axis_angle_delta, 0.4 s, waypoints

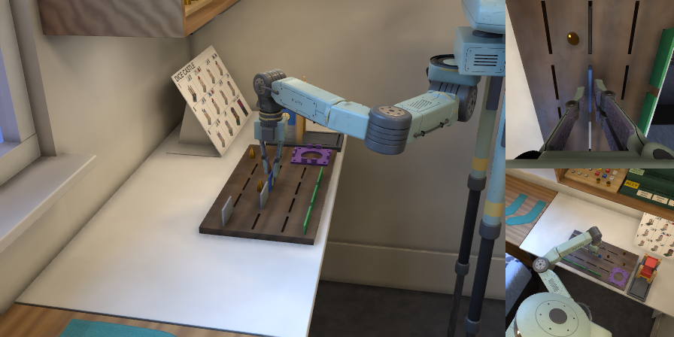R 697 128 75, 0 0 -100, -100 2 0, 14. Base. Camera 410 1566 770, 21 -88 -43, -98 -22 -3

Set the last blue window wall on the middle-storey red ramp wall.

position: 0.0 0.0 -0.4; rotation: 0.09 -0.29 0.95 0.6; gripper: 0.0
base: 0.0 0.0 0.0
